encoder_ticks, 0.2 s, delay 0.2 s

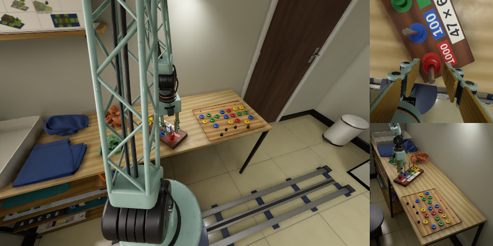R joints 111 24 142 0 14 -21, -138 -434 115, 0 0 -100, -100 1 0, 51. Torso joints 54. Base. Head -108 44. Camera -45 132 727, -22 -69 -69, -95 31 0
3312,2320,3660,2048,2211,1811,51,54,0,0,2048,821,2548

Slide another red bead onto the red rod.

3319,2235,3619,2048,2340,1861,54,54,0,0,2048,821,2548
